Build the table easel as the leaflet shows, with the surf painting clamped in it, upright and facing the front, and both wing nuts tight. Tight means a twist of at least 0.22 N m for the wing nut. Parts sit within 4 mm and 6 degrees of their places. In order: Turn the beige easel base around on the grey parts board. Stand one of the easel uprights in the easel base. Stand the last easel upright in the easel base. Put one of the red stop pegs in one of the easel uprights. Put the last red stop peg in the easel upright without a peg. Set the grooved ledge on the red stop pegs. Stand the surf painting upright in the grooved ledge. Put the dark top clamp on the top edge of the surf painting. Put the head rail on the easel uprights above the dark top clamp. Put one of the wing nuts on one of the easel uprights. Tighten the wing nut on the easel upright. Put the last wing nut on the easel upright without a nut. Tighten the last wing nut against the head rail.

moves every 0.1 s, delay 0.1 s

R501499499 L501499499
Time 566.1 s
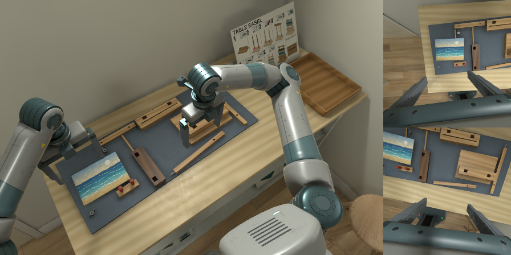C556 R506705378500600500578500563128e574675410 L412698344500600500578500563128e386667271

R501497499 L501497499
R501492499e499494500 L501492499e501494502
R500485499e499487500 L500484499e500486501
R500477498e499479500 L500476499e500478501
R500470498e498474500 L500470498e501473502
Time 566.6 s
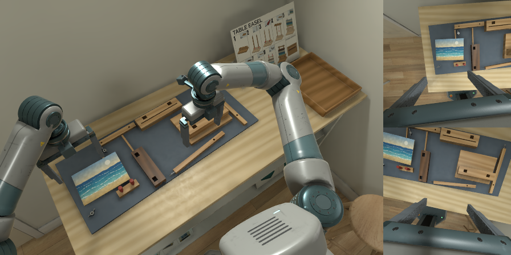C556 R506703378500600500578500563128e574673410 L412695344500600500578500563128e386664272

R501468498e497473500 L501469498e501473502
R501468499e498473500 L501469499e501473502
R500471499e499474500 L501472499e501474502
R500475499e499477500 L501475499e501477502
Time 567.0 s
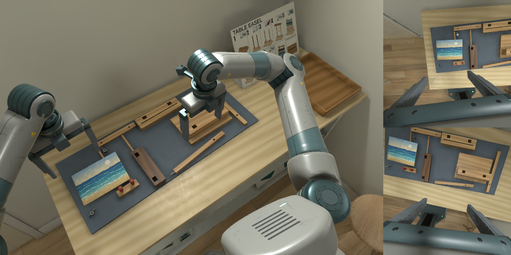C556 R506692378500600500578500563128e574663410 L412685344500600500578500563128e386654272

R500478499e499480500 L501478499e501479502
R500479499e499481500 L500478499e500480502
R500476499e499478500 L500476499e500478502
R501474499e499476500 L501474499e500476502
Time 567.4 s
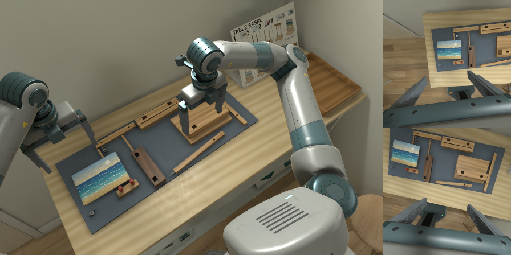C556 R506684378500600500578500563128e574655410 L412677344500600500578500563128e386646272

R501472499e499474500 L501472499e500474501
R501473499e500475500 L501473499e500474501
R501478499e500478500 L501478499e500476501
R501486498e499486500 L500486498
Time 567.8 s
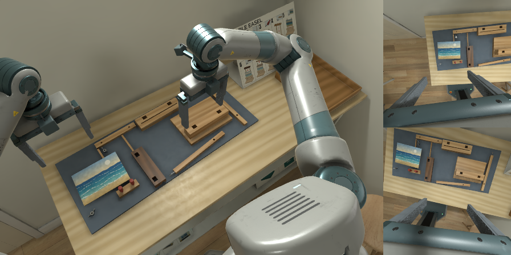C556 R506675378500600500578500563128e574645410 L412667344500600500578500563128e386637272

Re499494500
hold
R500498499
L501498499
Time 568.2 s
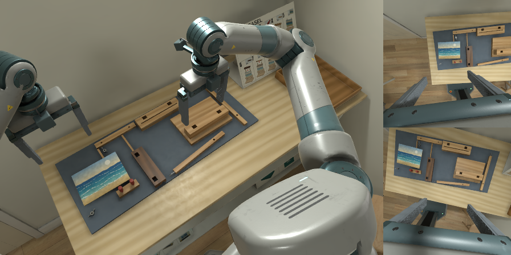C556 R506672378500600500578500563128e574641410 L412664344500600500578500563128e386633271

hold
hold
R501504503500504500460e506498500
R502512508500508500460e516495500
